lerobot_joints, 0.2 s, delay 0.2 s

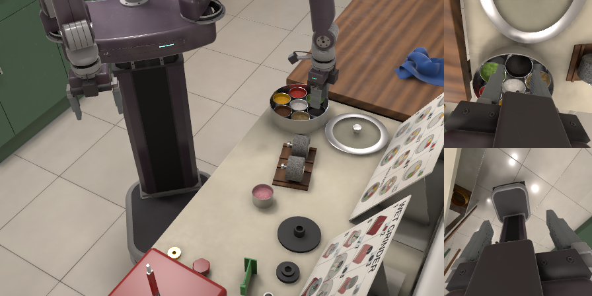R joints -14 18 11 133 0 18 14, 327 -123 256, 0 0 -100, 0 -100 0, 94. L joints 64 41 36 92 -1 10 -14, 215 505 90, 0 0 -100, 75 -66 0, 46. Torso joints 849. Camera 1374 62 1070, -72 8 -69, 17 98 -5
{"right_j1.pos": -13.6, "right_j2.pos": 18.0, "right_j3.pos": 10.9, "right_j4.pos": 132.8, "right_j5.pos": 0.0, "right_j6.pos": 18.4, "right_j7.pos": 13.6, "right_grip.pos": 100, "left_j1.pos": 63.8, "left_j2.pos": 41.1, "left_j3.pos": 36.2, "left_j4.pos": 92.1, "left_j5.pos": -1.1, "left_j6.pos": 10.5, "left_j7.pos": -14.0, "left_grip.pos": 49, "t1.pos": 849.5}

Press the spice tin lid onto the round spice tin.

{"right_j1.pos": -13.5, "right_j2.pos": 18.0, "right_j3.pos": 10.9, "right_j4.pos": 132.8, "right_j5.pos": 0.1, "right_j6.pos": 18.4, "right_j7.pos": 13.4, "right_grip.pos": 100, "left_j1.pos": 60.6, "left_j2.pos": 53.9, "left_j3.pos": 25.9, "left_j4.pos": 73.7, "left_j5.pos": -0.2, "left_j6.pos": 26.4, "left_j7.pos": -11.7, "left_grip.pos": 49, "t1.pos": 849.5}
